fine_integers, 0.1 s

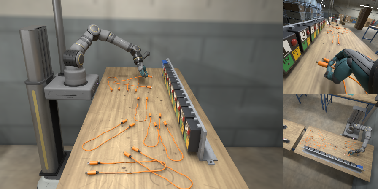R 519 108 916, 56 -13 -82, -28 -96 -4, 0, tips 14 30 90, 16 45 92, 6 36 58. Base. Camera 468 -1360 1422, 1 92 -40, 100 0 3
51899,10785,91588,29150,-4356,9323,0,1448,2958,9050,1564,4485,9210,554,3642,5797,0,0,0

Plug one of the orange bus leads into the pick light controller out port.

51909,10787,91781,29136,-4358,9332,18,1467,3261,8908,1591,4163,9051,547,3639,5783,-4,-2,-1
